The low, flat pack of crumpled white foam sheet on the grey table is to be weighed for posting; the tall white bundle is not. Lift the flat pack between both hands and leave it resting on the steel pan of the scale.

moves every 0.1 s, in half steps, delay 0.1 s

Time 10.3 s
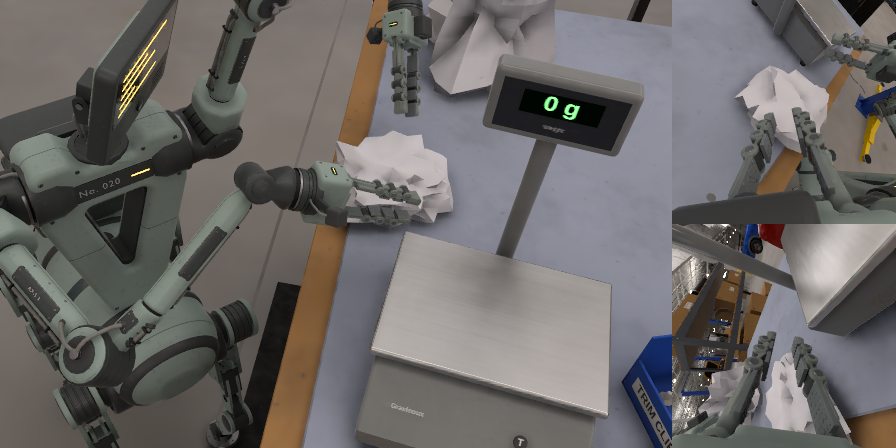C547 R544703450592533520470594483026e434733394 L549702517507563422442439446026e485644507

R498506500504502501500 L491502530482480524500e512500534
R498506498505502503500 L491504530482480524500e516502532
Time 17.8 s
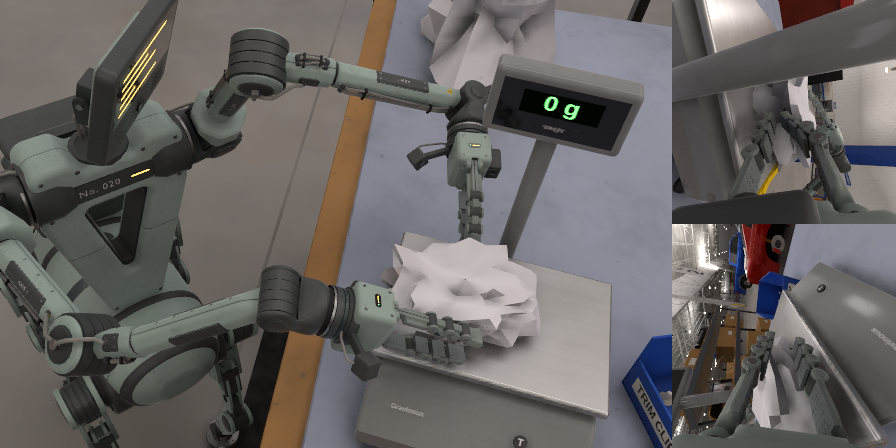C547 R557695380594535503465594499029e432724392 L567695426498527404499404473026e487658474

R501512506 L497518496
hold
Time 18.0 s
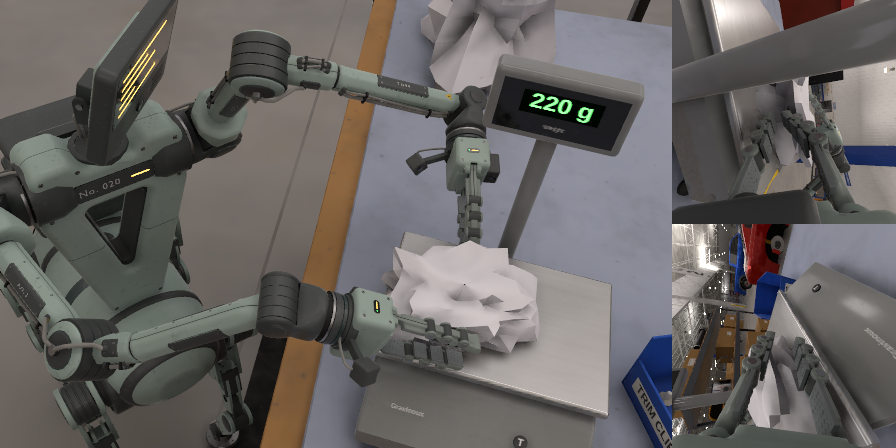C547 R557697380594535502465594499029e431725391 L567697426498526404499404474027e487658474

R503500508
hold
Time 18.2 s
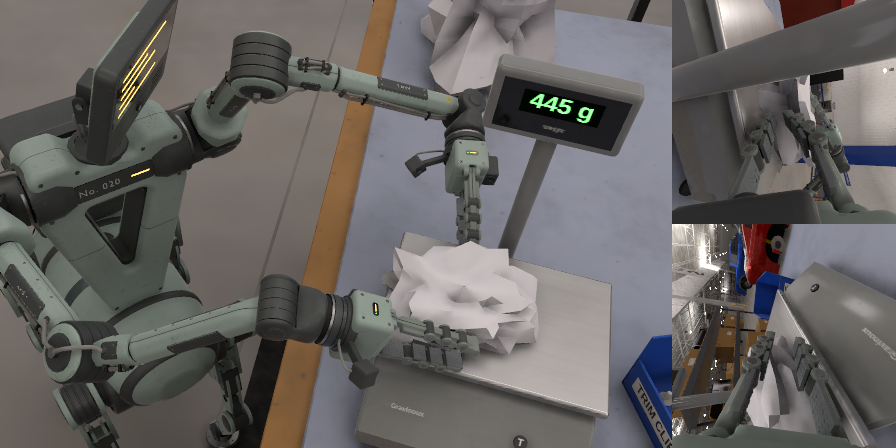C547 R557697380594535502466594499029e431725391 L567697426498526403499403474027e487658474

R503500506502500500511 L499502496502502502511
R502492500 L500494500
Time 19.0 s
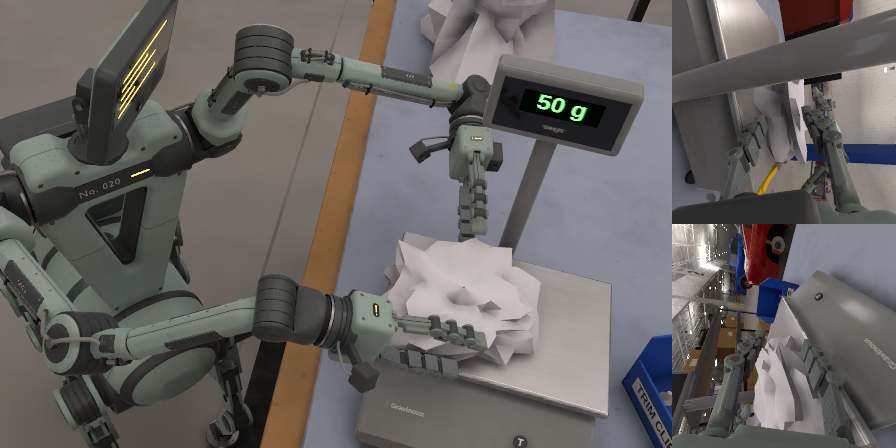C547 R556692376594535503465594499062e432720392 L568693431497527404499404473060e489657477

R476486470500500498512 L507486548500500500514
R462476480 L505478552
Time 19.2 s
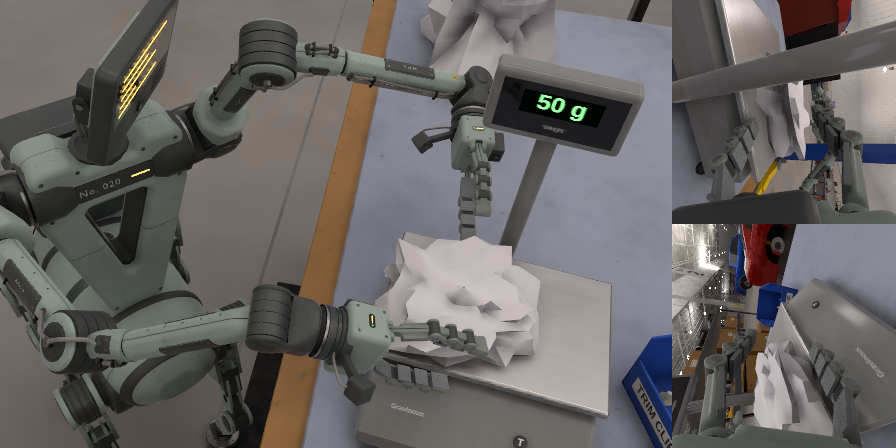C547 R554691371594535503465594499080e430719391 L570692437497527404499404473080e490655481

R451468489500500500516 L504472556500500500517
R446464496 L500468555
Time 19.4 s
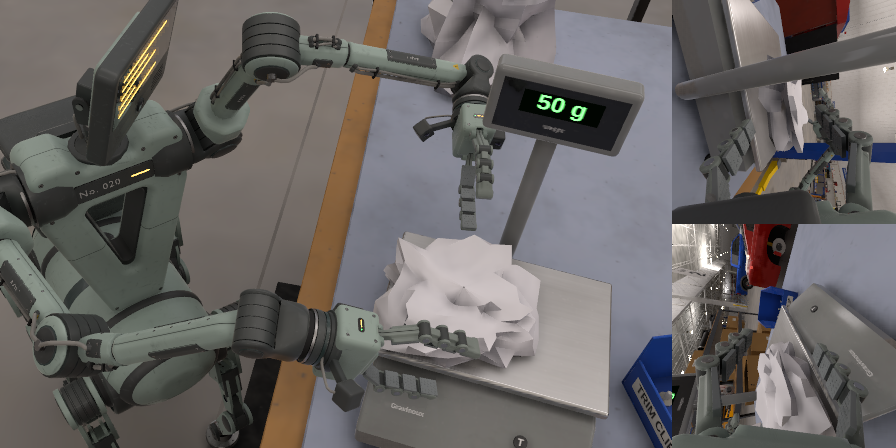C547 R549688369594534503466594499089e427719388 L570689443497527404499404474090e491654484

R451466499 L501470551
R461474499 L501476540
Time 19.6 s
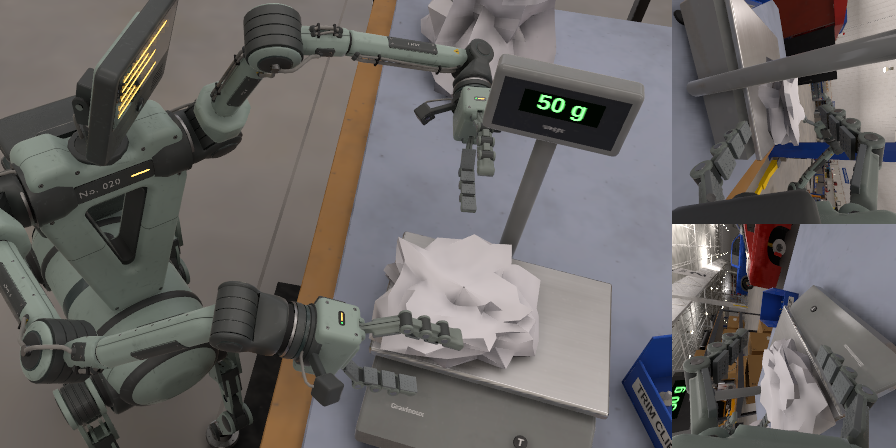C547 R543684368594534503466594499100e423719386 L570685449497526404499404474100e491652487

R471482499 L501484528
R486490501 L501492514
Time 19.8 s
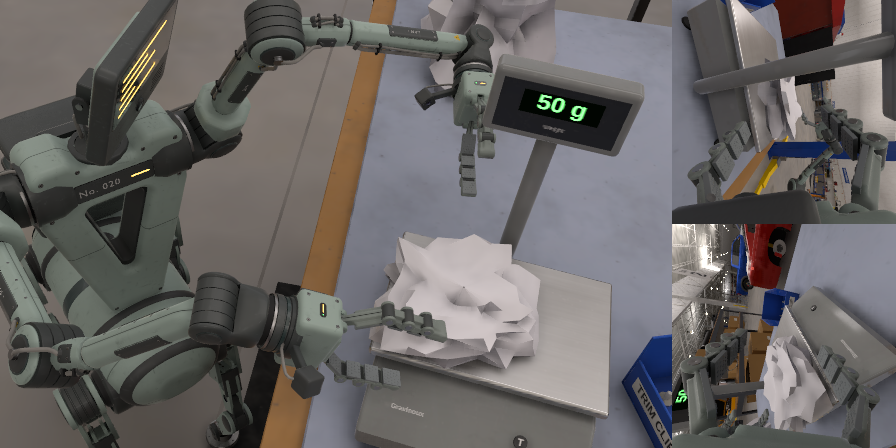C547 R540682368594534503466594499100e422718385 L570683453497527404499404473100e491652488

L501498504
hold
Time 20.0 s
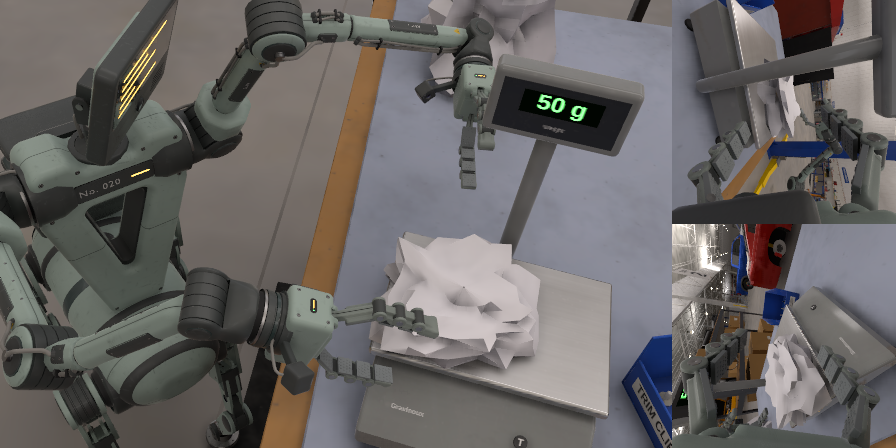C547 R538680368594534503466594499100e421718384 L570682455497526404499404474100e492652489

hold
hold
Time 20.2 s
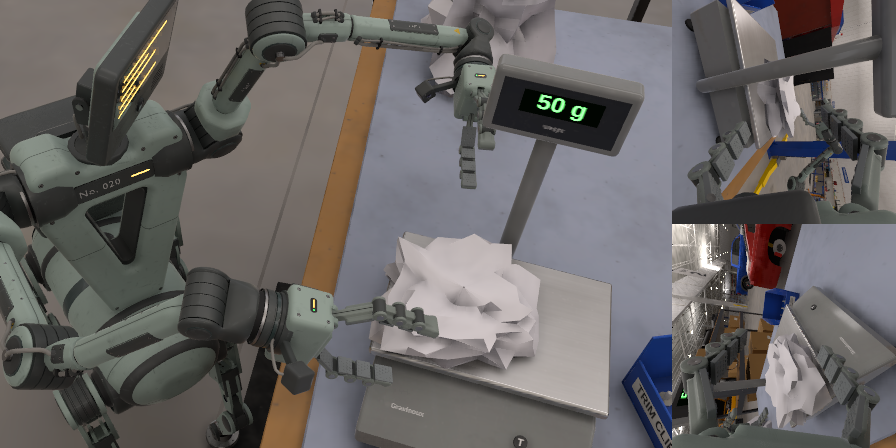C547 R538681368594534503466594499100e421718384 L570682455497526404499404474100e492652489

hold
hold
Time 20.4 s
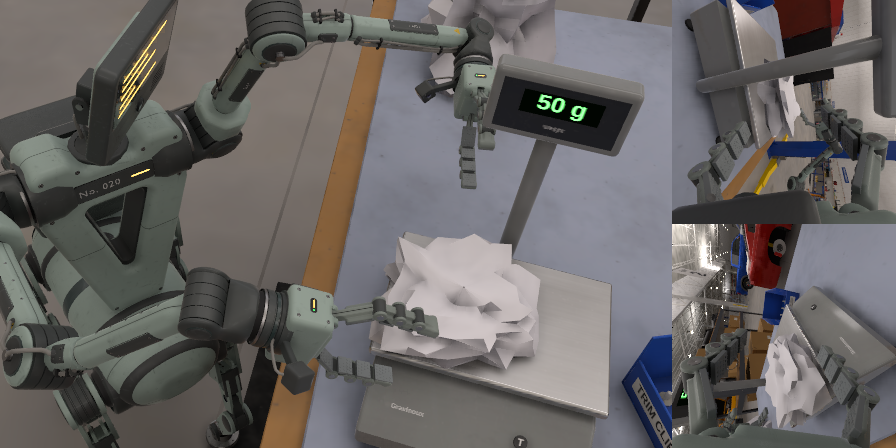C547 R538680368594534503466594499100e421718384 L570682455497526404499404474100e492652489

hold
hold
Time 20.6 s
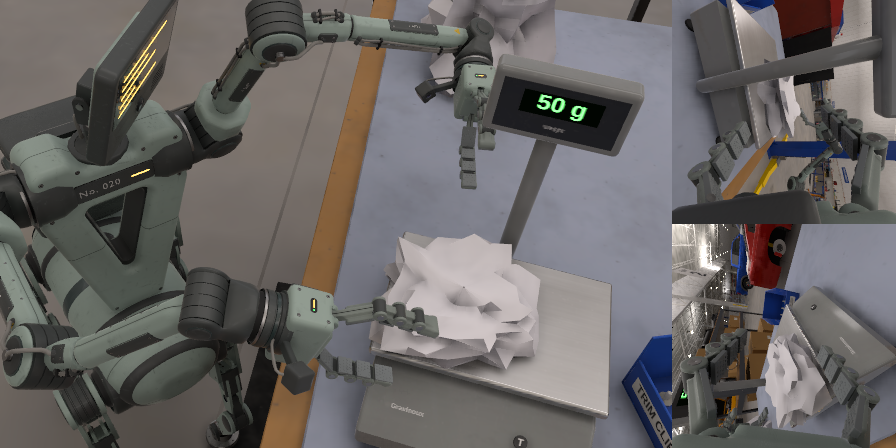C547 R538681368594534503466594499100e421718384 L570682455497526404499404474100e492652489

hold
hold
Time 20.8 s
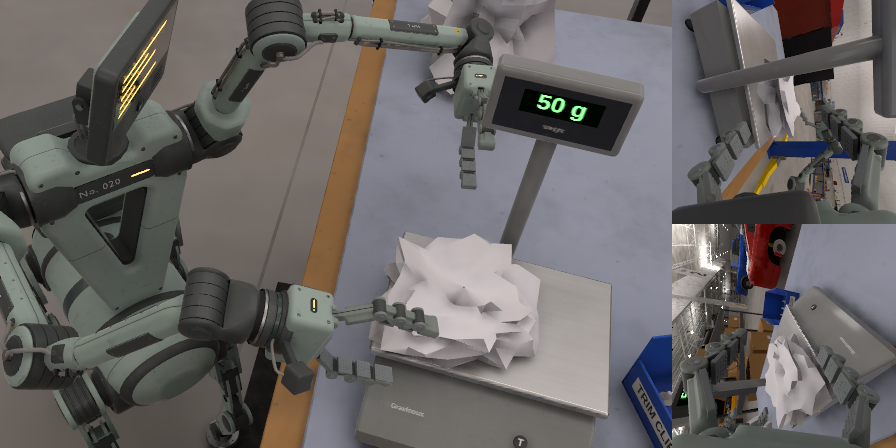C547 R538681368594534503466594499100e421718384 L570682455497526404499404474100e492652489

done
